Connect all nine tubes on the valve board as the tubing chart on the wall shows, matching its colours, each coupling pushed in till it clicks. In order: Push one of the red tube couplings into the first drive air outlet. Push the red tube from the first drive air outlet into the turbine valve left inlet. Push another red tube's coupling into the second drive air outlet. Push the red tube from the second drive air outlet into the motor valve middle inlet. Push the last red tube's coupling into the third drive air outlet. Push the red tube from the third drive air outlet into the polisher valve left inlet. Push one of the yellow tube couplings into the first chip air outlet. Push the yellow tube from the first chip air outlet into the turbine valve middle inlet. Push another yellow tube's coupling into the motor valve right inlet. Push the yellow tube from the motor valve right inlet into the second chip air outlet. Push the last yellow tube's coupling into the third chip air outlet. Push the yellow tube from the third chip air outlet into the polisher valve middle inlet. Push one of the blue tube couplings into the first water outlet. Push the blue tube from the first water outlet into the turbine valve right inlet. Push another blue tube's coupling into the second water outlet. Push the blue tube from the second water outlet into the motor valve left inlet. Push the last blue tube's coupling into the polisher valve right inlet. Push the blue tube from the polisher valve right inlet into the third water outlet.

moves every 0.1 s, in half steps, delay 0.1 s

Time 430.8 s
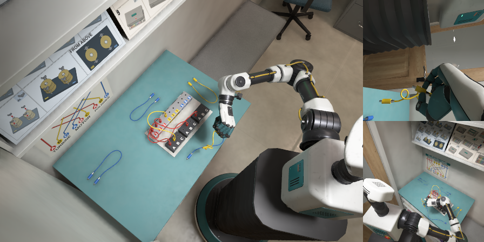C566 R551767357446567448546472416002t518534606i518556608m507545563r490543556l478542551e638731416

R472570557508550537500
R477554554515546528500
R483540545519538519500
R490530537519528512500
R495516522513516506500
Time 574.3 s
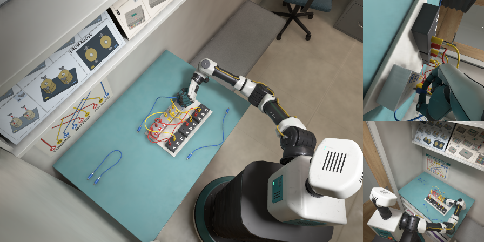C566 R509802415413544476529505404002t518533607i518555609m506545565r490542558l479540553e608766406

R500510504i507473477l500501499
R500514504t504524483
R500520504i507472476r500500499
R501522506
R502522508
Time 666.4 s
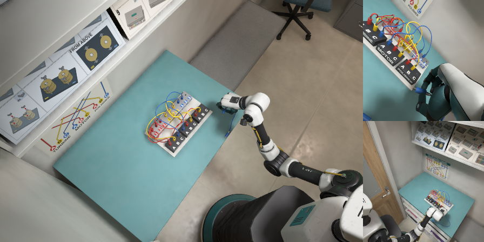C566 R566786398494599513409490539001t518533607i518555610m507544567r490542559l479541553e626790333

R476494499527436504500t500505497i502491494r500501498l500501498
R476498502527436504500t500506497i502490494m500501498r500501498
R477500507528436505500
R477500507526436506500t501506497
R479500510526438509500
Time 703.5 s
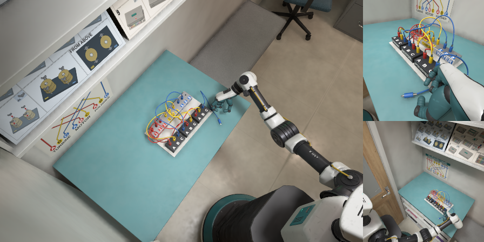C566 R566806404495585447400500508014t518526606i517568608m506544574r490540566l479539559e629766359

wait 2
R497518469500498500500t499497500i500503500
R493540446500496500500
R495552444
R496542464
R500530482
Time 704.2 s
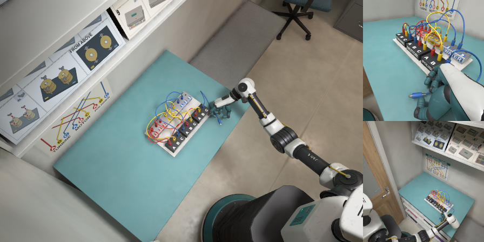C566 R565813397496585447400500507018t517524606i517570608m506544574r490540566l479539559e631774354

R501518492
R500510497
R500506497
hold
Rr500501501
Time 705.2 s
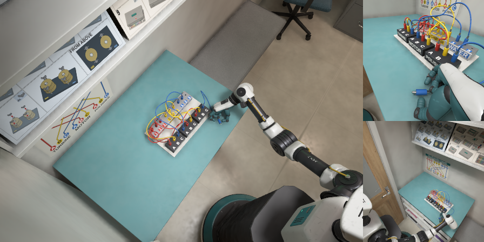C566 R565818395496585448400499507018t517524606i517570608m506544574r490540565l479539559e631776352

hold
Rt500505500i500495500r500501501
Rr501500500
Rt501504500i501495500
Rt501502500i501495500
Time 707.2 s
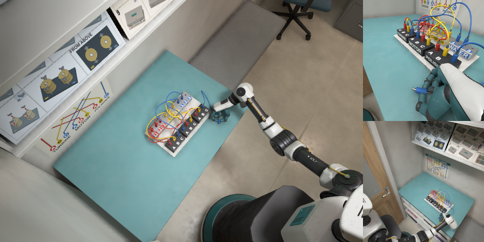C566 R565818395496585447400499506002t518533607i519556608m507544569r490540561l479540555e631776352

hold
Rm500500497r500501497l500501498
R502488496
R502470496t500507496m500501498l500501498
R503448497501498502500
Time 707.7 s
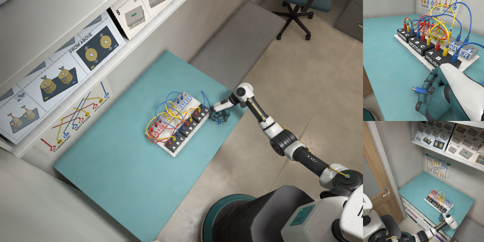C566 R565818395496585447400500506002t518533607i519556608m507544565r490541558l478541552e631776352

R504432499507494505500m500501498r499501499
R508436501516482515500
R515450503525472526500
R520464504531464534500r500502499
R521468503534462537500
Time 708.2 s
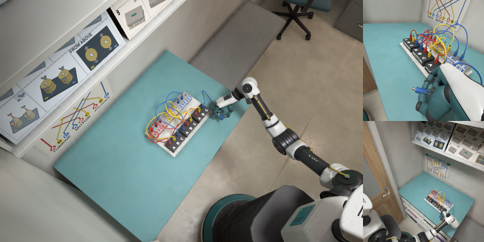C566 R567805396493589455401490495002t518533607i519556608m507545562r490542556l478542551e635776354

R521468503537462537500
R523470502537462537500
R523470502537464537500
R524470501538464536500
R524470501538464536500
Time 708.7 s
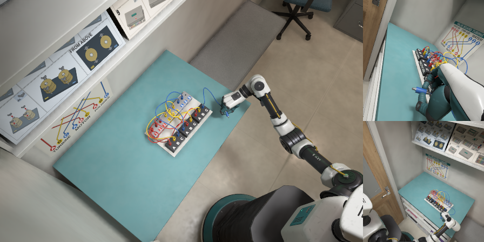C566 R571798398474594480415468458002t518533607i519556608m507545562r490543556l478542551e644777356

R523470499538464536500
R523472499537466534500
R521472500534468531500
R520476499529474528500
R514480498524478522500
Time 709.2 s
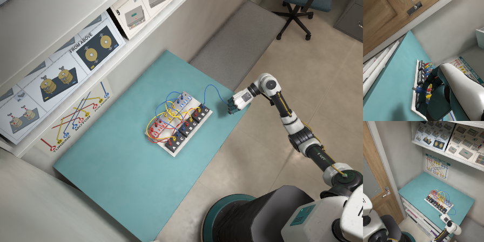C566 R576791400450587499443466425002t518533607i519556608m507545562r490543556l478542551e655777358

R510486497514486514500
hold
R500496497501498502500
hold
hold
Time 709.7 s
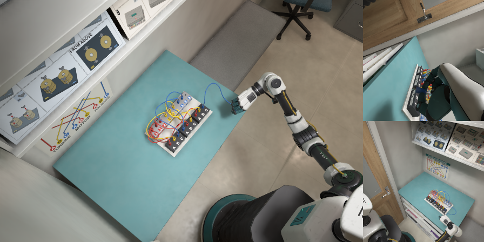C566 R578789400441580502455469416002t518533607i519556608m507545562r490543556l478542551e658776359

B501499501
B504492507
B510481518
B517470529
B523461538
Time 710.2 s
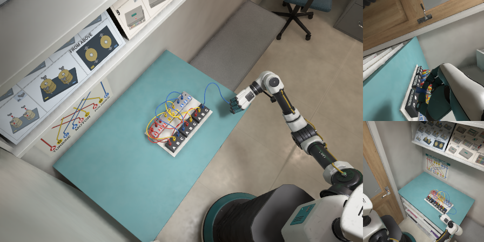C566 R575788401440580501458470414002t518533607i519556608m507545562r490543556l478542551e657776364

B528454546
B531449551
B532447552
B531448551
B529452548
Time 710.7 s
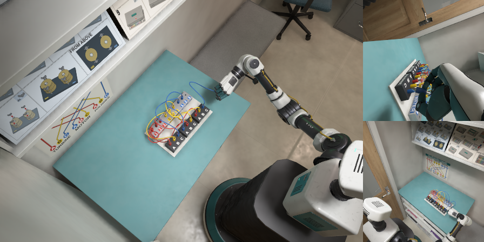C566 R556789420441580490473469409002t518533607i519556608m507545562r490543556l478542551e643776395

B526458543
B521465535
B514475524
B507487513
hold
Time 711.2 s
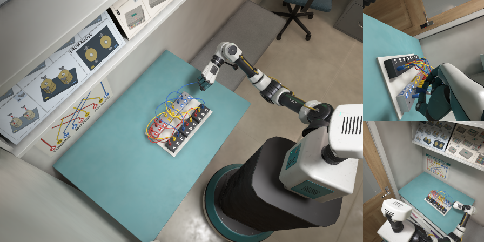C566 R537789432444580482487469406002t518533607i519556608m507545562r490543556l478542551e627777419

hold
hold
hold
hold
hold
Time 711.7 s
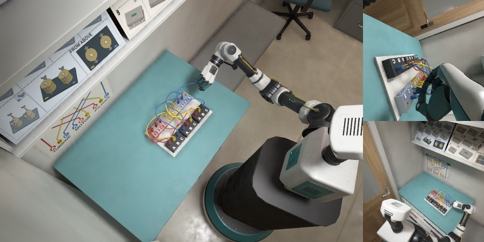C566 R537789430443580482488470406002t518533607i519556608m507545562r490543556l478542551e626776420

hold
hold
hold
hold
hold
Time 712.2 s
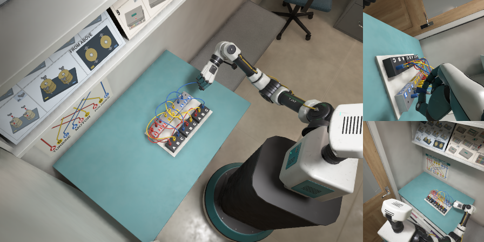C566 R537789431443580482487470406002t518533607i519556608m507545562r490543556l478542551e626776420

R485500495507494512500
R467504491512486527500
R452508486518480538500
R446510486520478542500
R448510487520478542500
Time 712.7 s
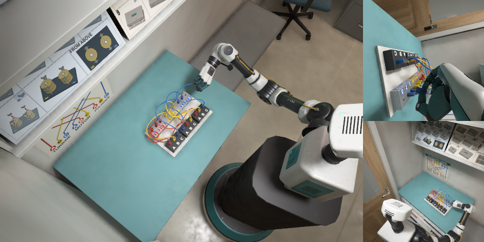C566 R531790430433572482499475403002t518533607i519556608m507545562r490543556l478542551e622777418

R453508489518480538500
R462506490515484531500
R471504491513488523500
R485502495507494512500
hold
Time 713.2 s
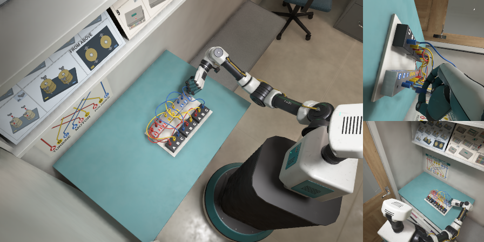C566 R519792428418553479520492402002t518533607i519556608m507545562r490543556l478542551e614775414

hold
hold
R503506497501502508500
R503518497502502516500
R506526498501500515500
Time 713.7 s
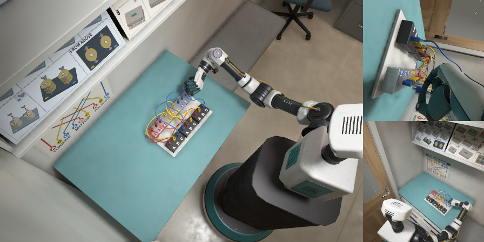C566 R518793428416550479521493402002t518533607i519556608m507545562r490543556l478542551e614776414

R504526499
R501522497
R501518496
R501510496
hold
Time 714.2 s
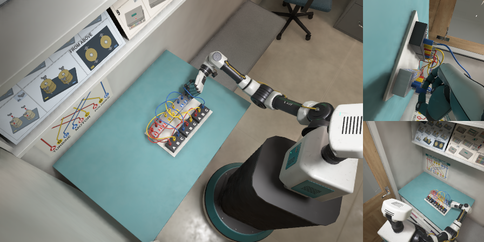C566 R518800428413544479521495402002t518533607i519556608m507545562r490543556l478542551e615778413

R501498497
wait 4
R502496495
R502498495
R503502497
R501502497
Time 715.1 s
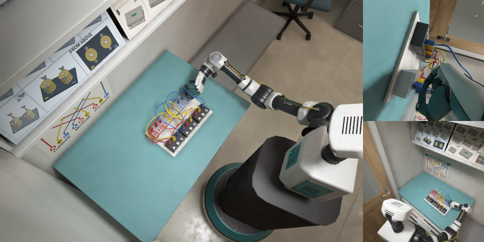C566 R518800428413545479521495402002t518533607i519556608m507545562r490543556l478542551e616778413

R501502497
R501502497
R502502499
hold
R502502499
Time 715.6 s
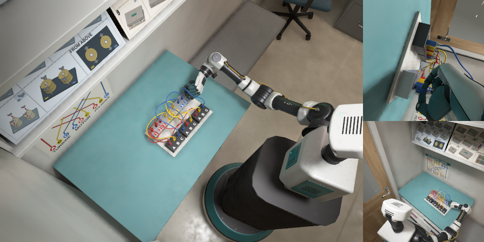C566 R518801428413544479521495402002t518534607i519556608m507545562r490543556l478542551e615778413

hold
hold
hold
R504498499
R501494497
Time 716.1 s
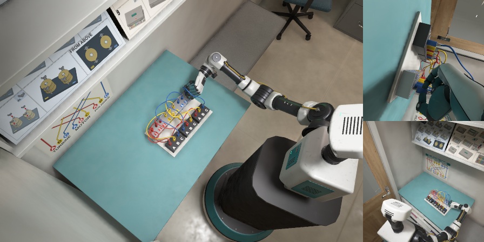C566 R518801428413544479521495402002t518534606i519556608m507545562r490543556l478542551e615778413

R501492496
R498492494
R498494494
R499498496
R501500497
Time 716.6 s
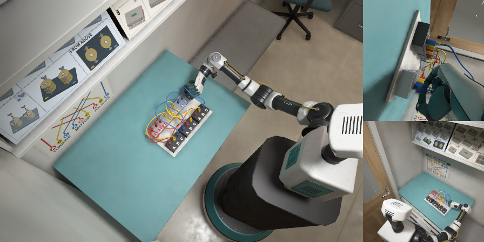C566 R518801427413545479521495402002t518534607i519556608m507545562r490543556l478542551e615778413

R501502497
R501504497
R501504497
hold
R501502497
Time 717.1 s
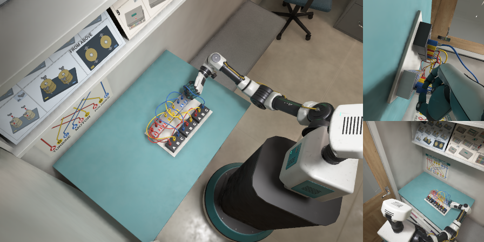C566 R518802427413544479521495402002t518534606i519556608m507545562r490543556l478542551e615778412

hold
hold
Rt501508496i502490495m500500501r500500501
R502502499t502516491i503483490m500499502r500499502l501499501
Rt504524484i506477482
R503504501t504525483i506476481r499500500
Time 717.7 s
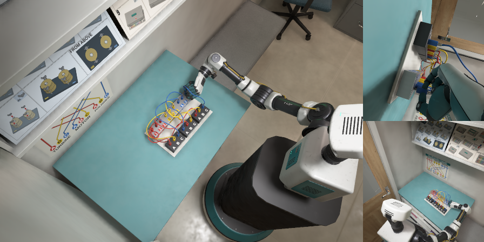C566 R518802427413544479521495402001t518534606i519556608m507545563r490543556l478542551e615778412

R503510501t504526483m500501499r500501499l500501499
R503514501
R503520503
R501522504
R502526506
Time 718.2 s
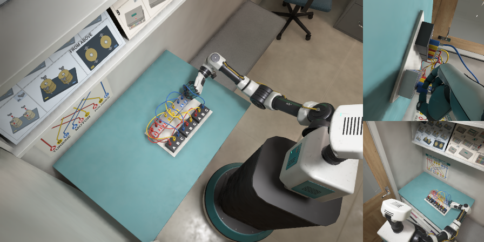C566 R518803428413544479521495402000t517535606i519556608m507545563r490543556l478542551e614777412

R505528507
hold
R505526507
R501524504
R499524503
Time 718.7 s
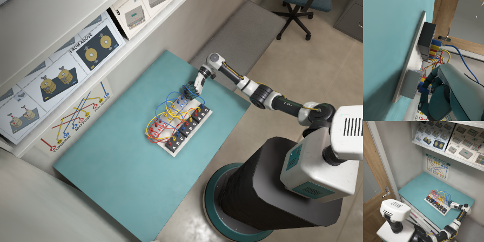C566 R518804428412543479521495402000t515536605i518557608m507545563r490543556l478542551e613777412

hold
R499516503
hold
hold
R500508500t503513493i503485492
R501502497t500499500i500499500
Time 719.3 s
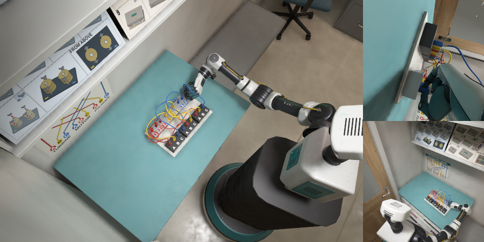C566 R518805428413544479521495402000t515537605i518557608m507545563r490543556l478542551e613777412

R501498497t500498500i500502500
R504494499t500496501i500504500
R522486502t500489500i499510499m500499503r500499502l500499501
R548476510t499478504i497524500m500499507r500498506l501498505
R583466517t499482507i497524506m500498507r500499504l500499503
